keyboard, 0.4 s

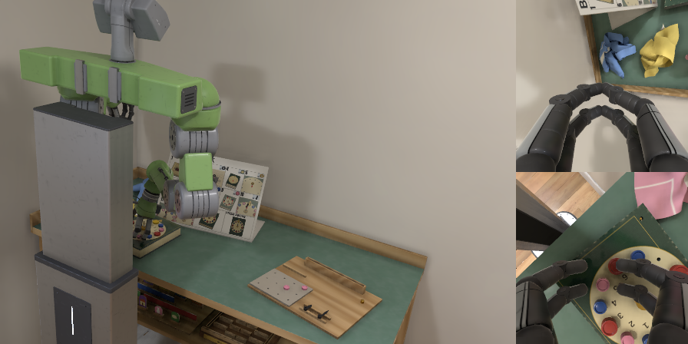R -357 960 1666, -32 94 -12, -36 0 93, 33, tips 18 -25 131, 18 25 131, -18 27 131, -18 -28 131. L -472 627 2008, 24 85 46, -54 51 -67, 0, tips 19 4 146, 18 -5 145, -18 -5 146, -18 4 146. Base. Camera 1816, 4 37 93, 100 -9 0

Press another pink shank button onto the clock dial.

R> d66 r31 w12 middle 0 -2 1 ring 0 4 0
